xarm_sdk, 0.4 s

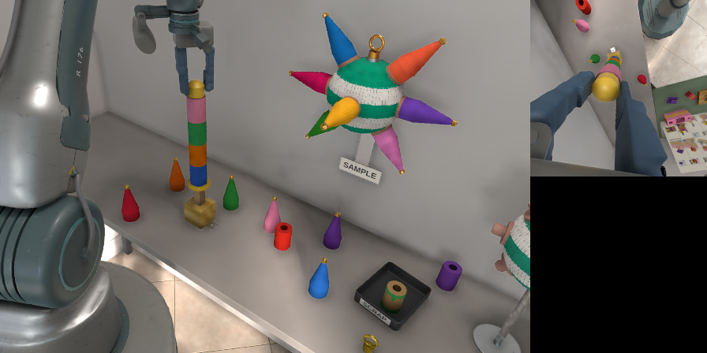R 558 251 412, 0 0 -100, -82 57 0, 38. Base. Camera -108 -385 799, 70 43 -57, 56 -83 7
arm.set_servo_cartesian([557.7, 250.5, 411.7, -179.8, -0.2, -124.7])
arm.set_gripper_position(362)
base.move(0.0, 0.0, 0.0)

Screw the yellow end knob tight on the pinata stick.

arm.set_servo_cartesian([573.6, 258.5, 412.1, -180.2, 0.2, -178.8])
arm.set_gripper_position(285)
